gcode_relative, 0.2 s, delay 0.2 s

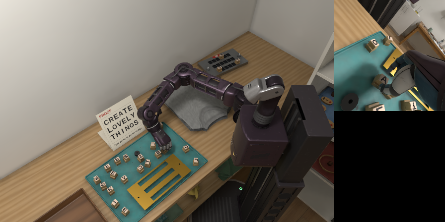R 411 -95 53, 0 0 -100, -77 64 0, 19, tips 13 18 104, 13 61 105, 6 37 62, -8 34 55, -18 33 50. Base. Camera 384 696 1246, 1 -65 -76, -100 -3 1

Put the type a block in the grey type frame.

G91 G1 X0.2 Y-0.3 Z-2.0 A0.0 B0.3 C0.1 S10.7
M100 (thumb) 0.0 1.0 0.0
M100 (index) 0.0 -2.4 0.0
